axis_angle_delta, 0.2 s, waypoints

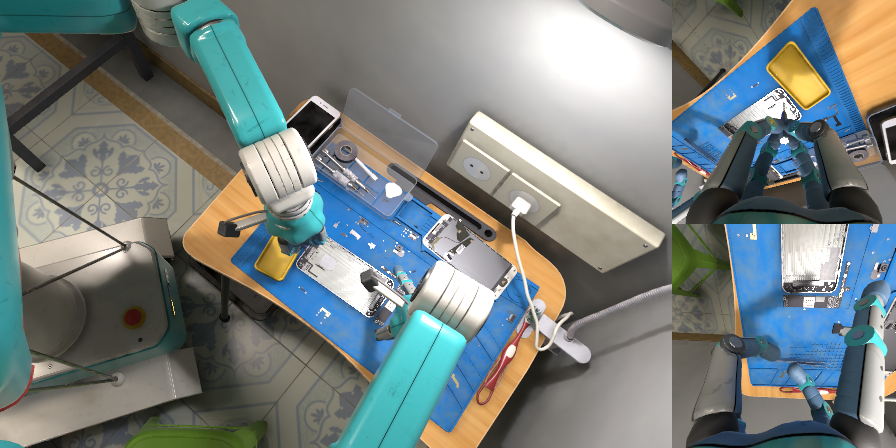R 640 -271 80, 0 0 -100, 99 -14 0, 16, tips 0 -15 111, 93 0 111, 0 14 111, -95 0 110. L 529 -90 100, 9 -6 -99, -73 68 -11, 4, tips 0 9 123, 9 0 123, 0 -9 123, -10 0 124. Base. Camera 474 -329 785, 15 33 -93, 95 -30 5

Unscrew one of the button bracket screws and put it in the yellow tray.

right gripper: 1.6; index: 0.3 0.0 -0.4; middle: 0.0 0.0 0.0; ring: -0.1 0.0 -0.1
left position: 0.0 0.0 -0.1; rotation: -0.06 0.11 0.99 0.1; gripper: 0.0; thumb: 0.0 -0.7 -0.4; index: -1.2 0.2 -0.7; middle: -0.1 1.1 -0.6; ring: 1.3 0.2 -0.8
base: 0.0 0.0 0.0
